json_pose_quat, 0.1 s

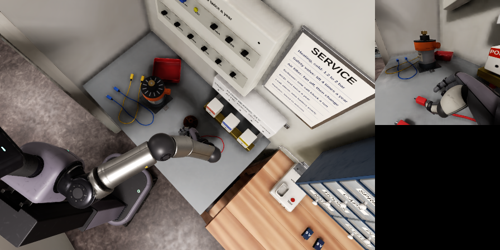R 438 -281 44, -38 67 -64, 87 49 0, 14, tips 13 21 104, 13 57 105, 6 36 62, -8 34 55. Base. Camera 232 -443 1154, 23 14 -96, 53 -85 1
{"arm": {"position": [0.438, -0.281, 0.044], "rotation": [0.366, -0.458, -0.782, -0.213], "gripper": 0.014, "thumb": [0.013, 0.021, 0.104], "index": [0.013, 0.057, 0.105], "middle": [0.006, 0.036, 0.062], "ring": [-0.008, 0.034, 0.055]}, "base": [0.000, 0.000, 0.000]}

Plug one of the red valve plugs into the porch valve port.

{"arm": {"position": [0.434, -0.273, 0.036], "gripper": 0.017, "thumb": [0.013, 0.018, 0.104], "index": [0.013, 0.060, 0.105], "middle": [0.005, 0.037, 0.062], "ring": [-0.008, 0.034, 0.056]}}
